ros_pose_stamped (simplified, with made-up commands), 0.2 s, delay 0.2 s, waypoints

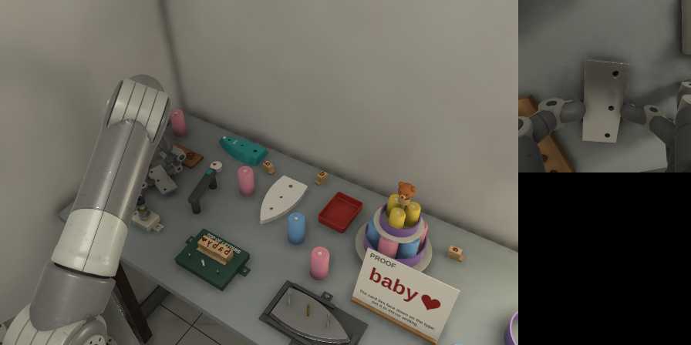R 448 521 20, -1 0 -100, -100 -1 1, 40, tips 0 -35 159, 30 103 173, 0 29 160, -30 96 176. Base. Camera 142 -470 996, 39 60 -70, 80 -59 -5
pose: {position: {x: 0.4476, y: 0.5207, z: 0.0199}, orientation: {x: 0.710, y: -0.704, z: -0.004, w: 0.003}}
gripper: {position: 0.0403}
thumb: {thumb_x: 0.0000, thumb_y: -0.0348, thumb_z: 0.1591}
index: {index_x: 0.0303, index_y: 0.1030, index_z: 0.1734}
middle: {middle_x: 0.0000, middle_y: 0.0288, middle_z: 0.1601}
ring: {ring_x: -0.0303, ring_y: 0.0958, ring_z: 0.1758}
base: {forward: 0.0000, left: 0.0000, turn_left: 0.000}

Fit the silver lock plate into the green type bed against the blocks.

pose: {position: {x: 0.4469, y: 0.5207, z: 0.0316}, orientation: {x: 0.707, y: -0.707, z: -0.002, w: 0.006}}
gripper: {position: 0.0261}
thumb: {thumb_x: 0.0000, thumb_y: -0.0160, thumb_z: 0.1489}
index: {index_x: 0.0303, index_y: 0.1092, index_z: 0.1691}
middle: {middle_x: 0.0000, middle_y: 0.0006, middle_z: 0.1443}
ring: {ring_x: -0.0303, ring_y: 0.0953, ring_z: 0.1759}
base: {forward: -0.0001, left: 0.0000, turn_left: -0.001}
